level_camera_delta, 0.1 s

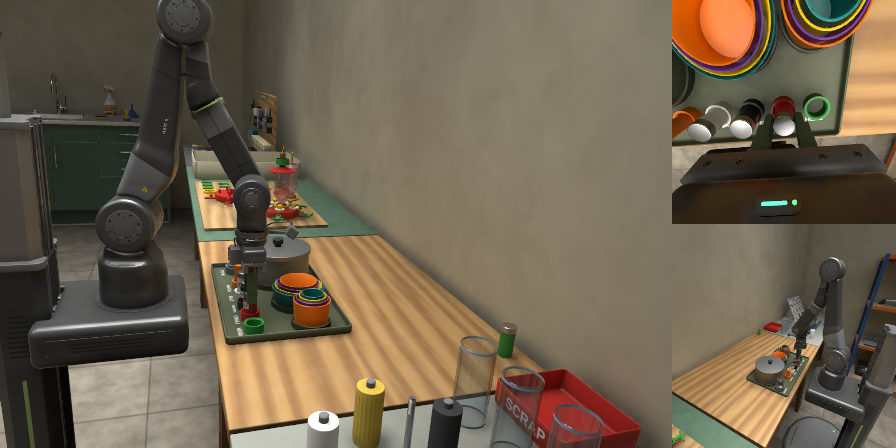R -160 470 1026, 0 100 0, 30 0 -95, 29. Base. Camera 533, 2 28 96, 100 -6 0

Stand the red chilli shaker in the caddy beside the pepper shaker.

R500500500500500500513 B500500500
